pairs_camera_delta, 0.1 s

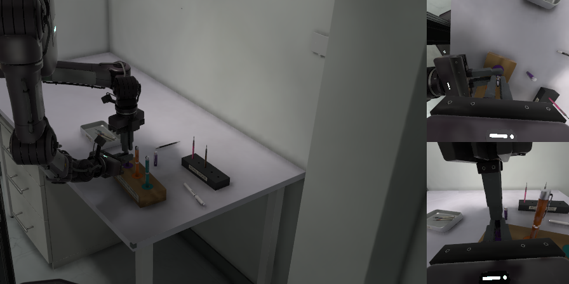R -280 47 1784, 55 -19 82, 82 32 -48, 9. L -278 16 1766, -6 87 49, 66 -33 67, 9. Base. Camera 998, 6 -87 -48

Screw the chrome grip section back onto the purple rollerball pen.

R: position x=+1 y=+2 z=+1 rotation rx=-0.2 ry=-0.1 rz=+0.2 grip=-9 | L: position x=+0 y=+1 z=-1 rotation rx=-0.1 ry=-0.1 rz=+0.0 grip=+15 | base forward=+0 left=+0 turn_left=+0.0
